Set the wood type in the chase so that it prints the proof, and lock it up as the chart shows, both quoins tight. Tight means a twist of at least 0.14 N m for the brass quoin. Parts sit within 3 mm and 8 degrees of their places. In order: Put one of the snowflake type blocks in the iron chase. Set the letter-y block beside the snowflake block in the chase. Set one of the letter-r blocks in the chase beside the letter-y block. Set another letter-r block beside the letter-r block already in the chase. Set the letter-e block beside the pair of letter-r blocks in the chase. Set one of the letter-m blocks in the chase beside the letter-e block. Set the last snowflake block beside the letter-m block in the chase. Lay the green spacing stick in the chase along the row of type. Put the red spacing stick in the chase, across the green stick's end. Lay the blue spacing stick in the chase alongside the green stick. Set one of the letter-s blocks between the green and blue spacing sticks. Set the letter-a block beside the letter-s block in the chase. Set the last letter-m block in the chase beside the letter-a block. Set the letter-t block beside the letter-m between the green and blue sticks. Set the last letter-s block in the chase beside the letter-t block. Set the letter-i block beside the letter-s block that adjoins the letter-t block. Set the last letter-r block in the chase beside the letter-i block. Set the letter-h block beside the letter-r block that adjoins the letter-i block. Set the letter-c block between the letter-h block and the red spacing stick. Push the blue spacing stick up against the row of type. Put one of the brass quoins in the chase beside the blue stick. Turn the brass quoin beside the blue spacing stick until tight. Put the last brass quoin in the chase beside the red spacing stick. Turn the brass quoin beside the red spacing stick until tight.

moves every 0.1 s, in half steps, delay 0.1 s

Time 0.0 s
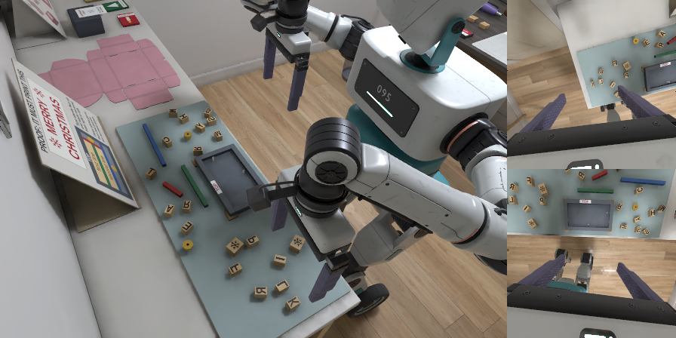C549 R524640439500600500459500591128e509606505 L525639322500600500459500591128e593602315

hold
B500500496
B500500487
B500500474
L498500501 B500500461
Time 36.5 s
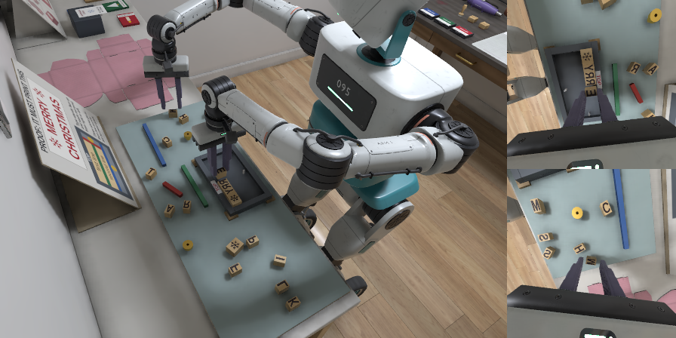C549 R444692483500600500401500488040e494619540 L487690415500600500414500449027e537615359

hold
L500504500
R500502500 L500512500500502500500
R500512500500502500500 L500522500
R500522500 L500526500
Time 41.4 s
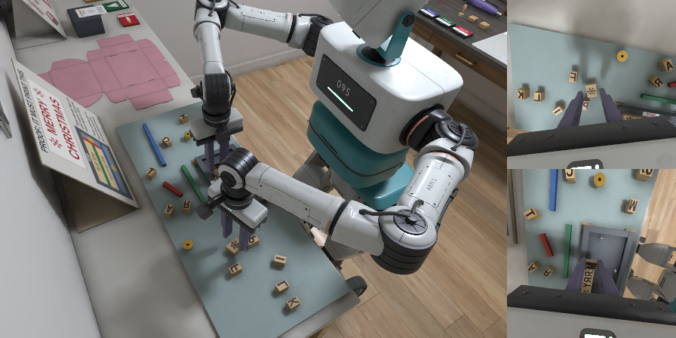C549 R485690418500600500586500550027e477615493 L500692361501600500424500565040e563619322

R500500500
hold
R500504500
R500510500 L500502500
R500520500 L500510500
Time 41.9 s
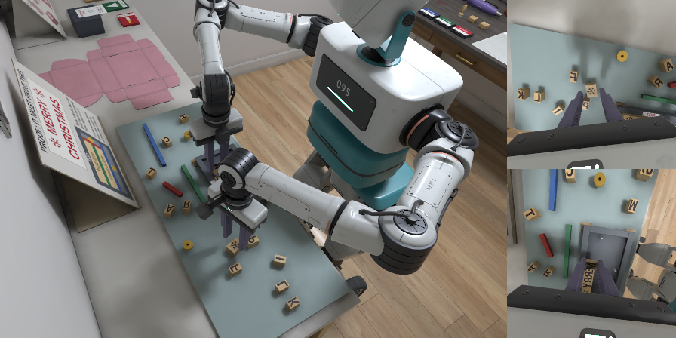C549 R485691418500600500586500550027e477615493 L500692361501600500424500565040e563619322

R500528500 L500520500
R500526500 L500526500
R500520500 L500526500e502502499
R500512497 L500520500e502502499
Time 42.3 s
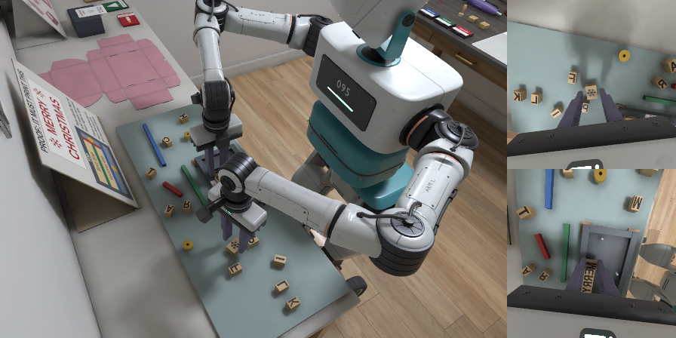C549 R485695418500600500586500550027e477618492 L500695361501600500424500565040e563621322

R499504496 L500512500
R499500496 L500508500
R499500498500498500500
hold
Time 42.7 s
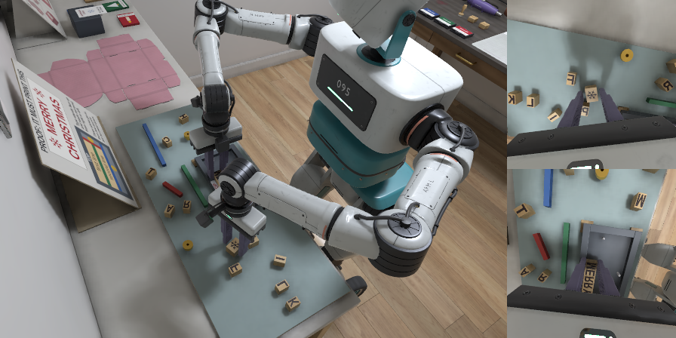C549 R485697418500600500586500550027e477618491 L500699361501600500424500565040e563621322

R500500500500500500514 L500500500501498502483
R500500500500500500507
L500500500500500500500
hold
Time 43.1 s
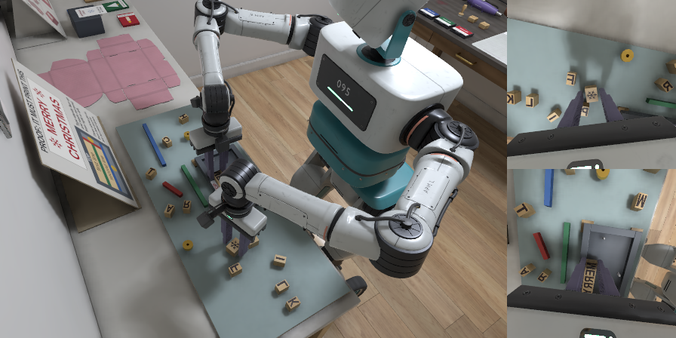C549 R485697418500600500586500551027e477618491 L500700361500600501423499564040e563621322

hold
hold
hold
hold
R500490500
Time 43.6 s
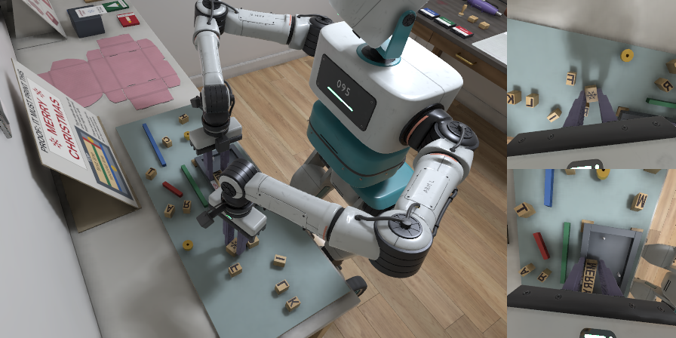C549 R485697418500600500586500551034e477618491 L500700361500600500424500564027e563621322

R498480501500502500490
R493476503500512500500
R484478505500526500500 L500498500
R467486513500550500500 L500486500
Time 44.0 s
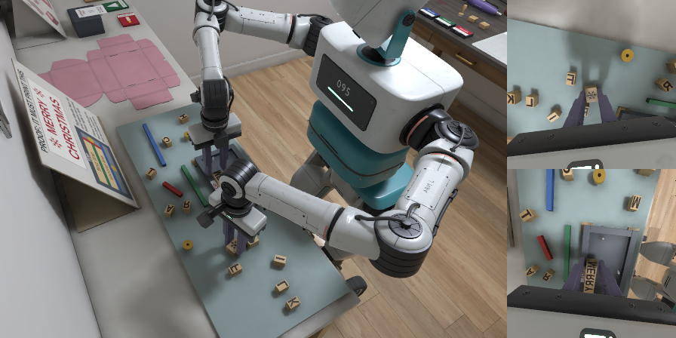C549 R484694418500600500588500548034e477617492 L500699361500600500424500565027e563621322

R452494520500572500500 L500472500
R442498523500588500500e503492526 L499460506500498500500
R438498524500596500500 L496454514500492500500
R436496526500598500500 L489466537500480500500
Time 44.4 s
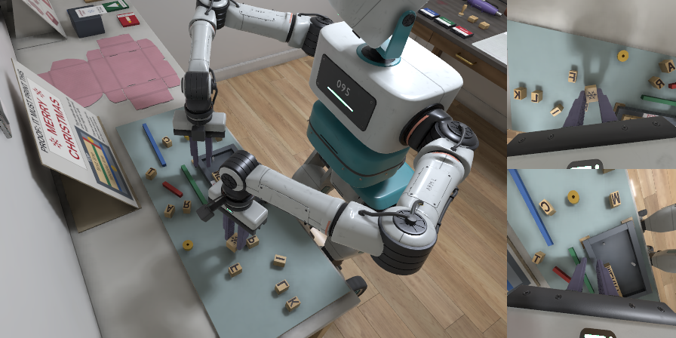C549 R474692422500600500600500499024e477616496 L500694361500600500423500564027e564619322

R436496528500598500500 L483484562499464498500
R434498527500598500500 L474494590499450498500
R434498527501598502500 L469498609500440500500
R434498527501598502500e501492504 L468500617501434502500e439490574
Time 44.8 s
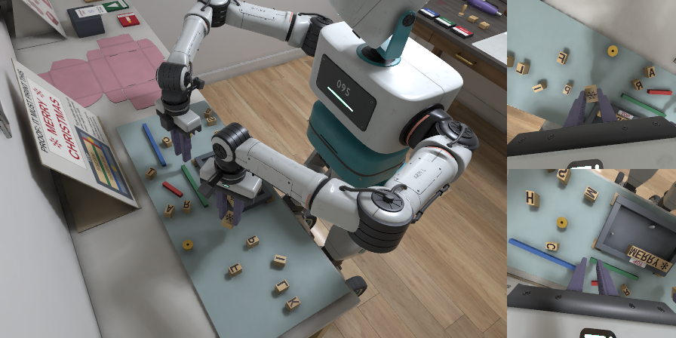C549 R458691428501600500565499424024e478616500 L495689377501600500407501537027e555616330

R436496526501598502500 L467500619501432502500e441490583
R436496526501598502500 L466500617500432503500e447492588
R436498526501598502500 L467500616500434503500
R440496525500592503500 L469500609501438502500
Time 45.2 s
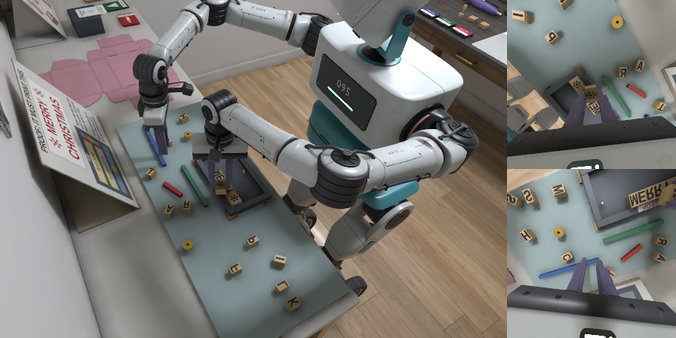C549 R444690434501600500495500400024e478615501 L488689404501600499401500486027e542614348

R448496521498582501500 L472500597501444502500
R461498516500560500500 L481502569501460502500
R476500509501536502500 L488504540501476502500
R488500504501516502500 L494506515501488502500
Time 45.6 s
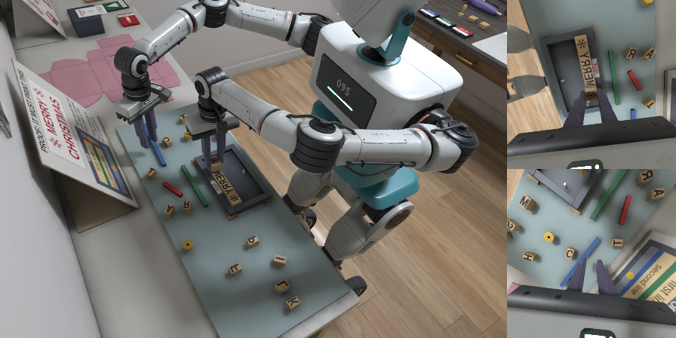C549 R434690438501600500444500417024e477615499 L483689422501600500412500452027e535615368

L498506504
R500500500
hold
hold
L500506500
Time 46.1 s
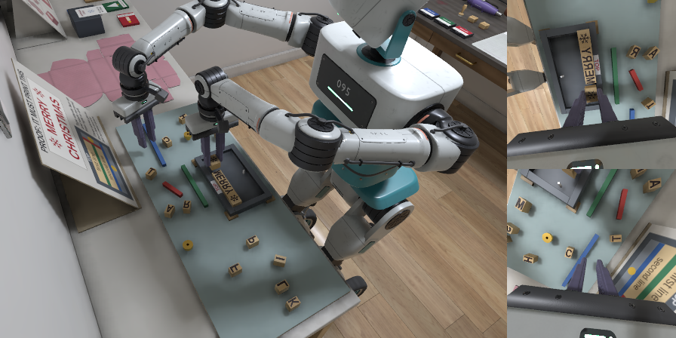C549 R433690439500600500440500420024e477615499 L482690423500600500414500449027e534616369

L500512500
L500520500
L500526500
L500526500
